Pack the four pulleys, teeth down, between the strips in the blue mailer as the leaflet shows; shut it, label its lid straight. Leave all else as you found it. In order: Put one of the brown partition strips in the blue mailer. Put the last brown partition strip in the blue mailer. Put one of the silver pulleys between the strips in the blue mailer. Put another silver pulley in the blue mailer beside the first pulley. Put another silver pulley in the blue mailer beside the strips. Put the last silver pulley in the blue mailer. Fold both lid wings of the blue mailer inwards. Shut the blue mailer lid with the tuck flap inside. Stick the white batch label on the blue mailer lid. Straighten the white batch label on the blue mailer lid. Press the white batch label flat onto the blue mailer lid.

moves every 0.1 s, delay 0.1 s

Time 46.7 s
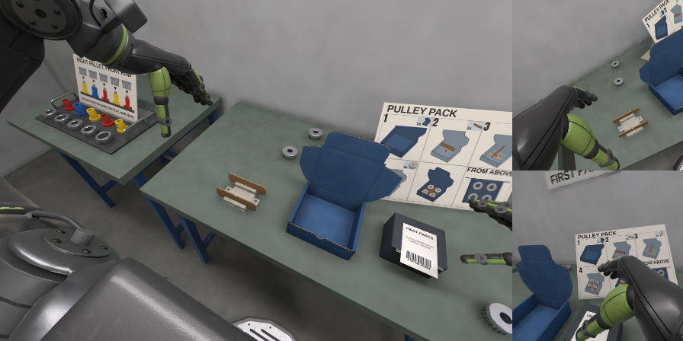C548 R600601304439560552539466586096t515488623i521606624m504606625r487607622l472604602e615596185 L460561334516598493459500409096t515512623i521394624m504394625r487393622l472396602e382554293 E524548

E406513
E442508
hold
hold
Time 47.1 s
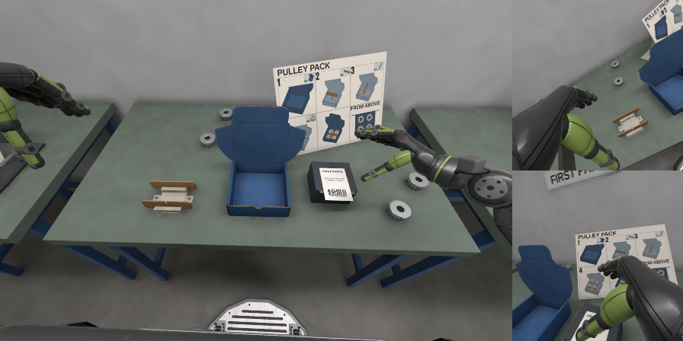C551 R564600337424560525503466594096t515488623i521606624m504606625r487607622l472604602e623595232 L423560312517598500497500400096t515512623i521394624m504394625r487393622l472396602e366553244 E501551

hold
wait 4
Lr500501500
Li501500500m501500500r500518501l500506503
Li502500500r501548490l503533507
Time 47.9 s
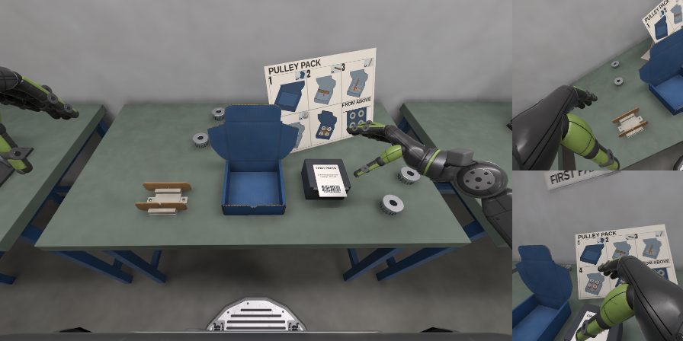C551 R562600338424560523501466594096t515488623i521606624m504606625r487607622l472604602e623595235 L421560310517598500499500400096t515512623i521394624m504394625r488394622l472396602e366553241 E500552

Lm502500500r502563461l507560489
Li502500500r502545449l507558460
Lr501518456l502531454
Lr501502479l500506468
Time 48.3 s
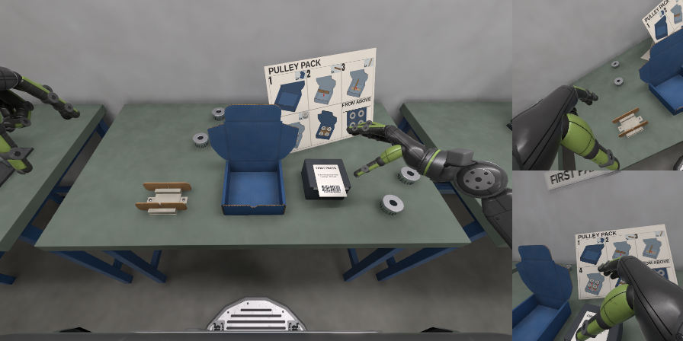C551 R562600338424560523501466594096t515488623i521606624m504606625r487607622l472604602e623595235 L421560310517598500499500400096t515512623i523395624m506394625r489459579l478462581e366553241 E500552

Ll501498489
L500501500t500496501i500506501m500505500l501500496
L503510502t500488501i500515501m500512500r500500499l501500498
L506522504t500489501i500514501m500512500
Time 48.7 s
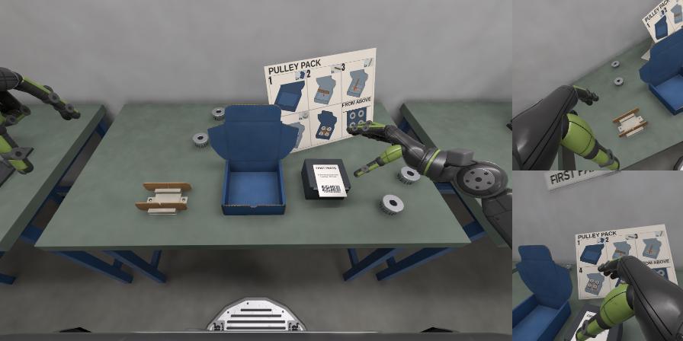C551 R562600339424560523501466594096t515488623i521606624m504606625r487607622l472604602e623595235 L421560311517598500499500400096t515510624i524398625m506396625r490460567l479461560e366553241 E500552

L508535507t500487500i500511500m500512500
L510544509t500488500i500511500m500512500
L511549509500499500500t500487500i500511500m500512500
L512549509t500487500i500511500m500512500
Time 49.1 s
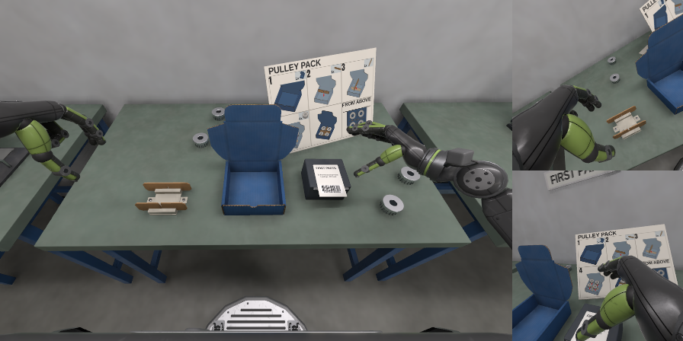C551 R562600338424560523501466594096t515488623i521606624m504606625r487607622l472604602e623595235 L425577314518598500499500400065t515494624i524415626m506413625r490460566l479461560e368568246 E500552

L512549509t500488500i500512500m500512500
L512549509t500490500i500512500m500512500
L512549509t500491500i500506500m500512500
L512548509500499501500t500492500i500506500m500505500
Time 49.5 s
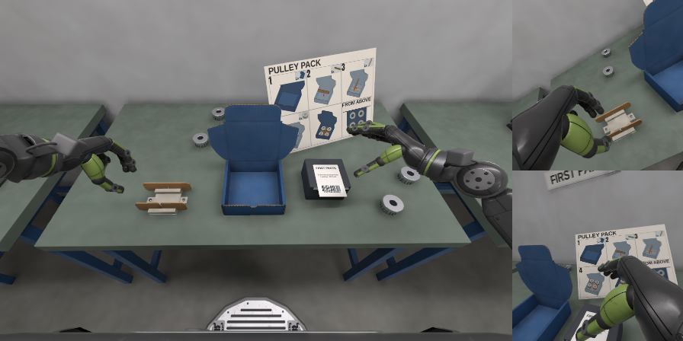C551 R562600338424560523501466594096t515488623i521606624m504606625r487607622l472604602e623595235 L430598318518598500499500400036t515480624i524430626m506428625r490460566l479461560e371582245 E500552

L511548509t500497500m500504500
L511548509t500497500
L507541505t500495499i499504499m500505499
L503532502t500498500i500500499m500501500
